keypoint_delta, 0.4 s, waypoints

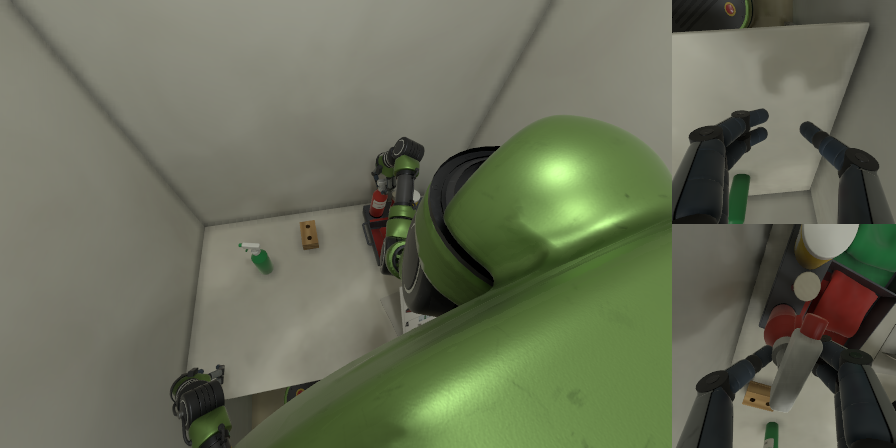R 184 751 655, 1 100 -2, 62 -2 -78, 20, tips 0 -18 144, 12 20 146, -12 19 146. L -396 889 20, -11 95 30, -99 -10 -4, 34, tips 0 26 146, 12 -25 146, -12 -25 147. Base. Head -38 57. Camera 1781, 0 84 54, 100 0 0

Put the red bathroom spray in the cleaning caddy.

R500510500510500488491500511t500528486i500474488m500473488 L500500499500500501500500501t500500500i500500500m500500500 B500500500
